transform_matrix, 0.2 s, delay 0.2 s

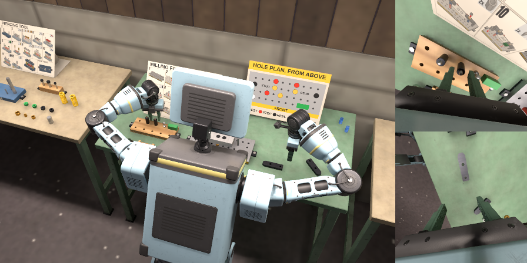R 377 -340 168, 0 -1 -100, 100 -2 0, 72. L 493 390 74, 1 1 -100, 25 -97 0, 33. Base. Camera -763 -315 1468, 64 24 -73, 31 -95 -4
right matrix: 0.022 1.000 0.001 0.377 1.000 -0.022 -0.006 -0.340 -0.006 0.001 -1.000 0.168; gripper: 0.072
left matrix: 0.969 0.248 0.007 0.493 0.248 -0.969 0.006 0.390 0.008 -0.004 -1.000 0.074; gripper: 0.033
base: 0.000 0.000 0.000

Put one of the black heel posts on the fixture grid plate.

right matrix: 0.022 1.000 0.001 0.378 1.000 -0.022 -0.006 -0.340 -0.006 0.001 -1.000 0.168
left matrix: 0.969 0.246 0.005 0.493 0.246 -0.969 0.004 0.390 0.006 -0.003 -1.000 0.057
